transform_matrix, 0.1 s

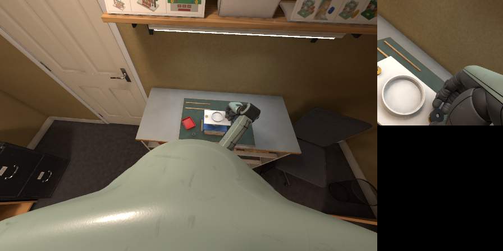R 576 -259 178, 0 1 -100, 100 2 0, 25, tips 19 34 149, 31 78 150, 7 78 150, -13 49 73. Camera 96 2 915, 47 2 -88, 4 -100 0
matrix: -0.020 1.000 0.001 0.576 1.000 0.020 0.008 -0.259 0.008 0.002 -1.000 0.178; gripper: 0.025; thumb: 0.019 0.034 0.149; index: 0.031 0.078 0.150; middle: 0.007 0.078 0.150; ring: -0.013 0.049 0.073

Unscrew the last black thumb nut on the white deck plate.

matrix: 0.282 0.960 0.003 0.576 0.960 -0.282 -0.002 -0.259 -0.001 0.003 -1.000 0.177; index: 0.030 0.078 0.150; middle: 0.008 0.078 0.150; ring: -0.013 0.048 0.078
